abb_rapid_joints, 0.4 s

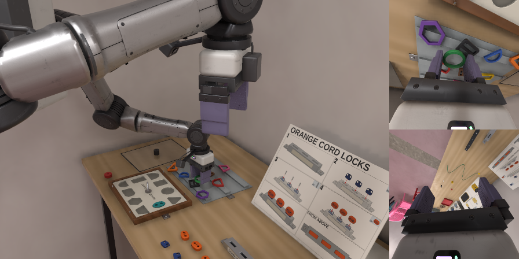R joints 99 23 -82 77 -84 102 -125, 599 -109 558, 0 0 -100, 0 100 0, 94. L joints -11 32 7 93 33 -85 54, 329 482 57, 0 1 -100, -85 52 0, 45. Torso joints 522. Base. Camera 757 -636 778, -34 85 -41, 93 36 -2
T_ROB_R: MoveAbsJ [98.7,22.9,-82.3,77.0,-84.5,102.5,-124.8], vmax, fine, tool0;
T_ROB_R: g_MoveTo 94.0;
T_ROB_L: MoveAbsJ [-11.1,32.1,7.3,92.6,32.5,-84.8,53.8], vmax, fine, tool0;
T_ROB_L: g_MoveTo 44.8;
Set_torso [521.8];
Set_base [0.0,0.0,0.0];

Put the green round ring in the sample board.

T_ROB_L: MoveAbsJ [-25.3,27.6,8.7,107.1,28.6,-83.9,59.3], vmax, fine, tool0;
T_ROB_L: g_MoveTo 41.1;
Set_base [0.1,0.0,0.0];
